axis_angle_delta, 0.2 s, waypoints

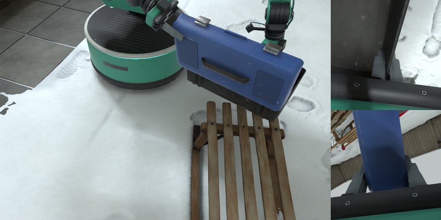R 436 400 580, 17 92 -35, -94 26 23, 55. L 232 689 373, 8 13 -99, -96 26 -4, 4. Camera 1179 626 1076, -61 -24 -75, -37 93 1

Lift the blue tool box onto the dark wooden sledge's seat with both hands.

right position: 2.7 -0.2 0.4; rotation: 0.11 0.07 -0.99 3.5; gripper: 4.5
left position: 5.1 1.4 0.6; rotation: 0.23 -0.33 -0.92 4.9; gripper: 0.0
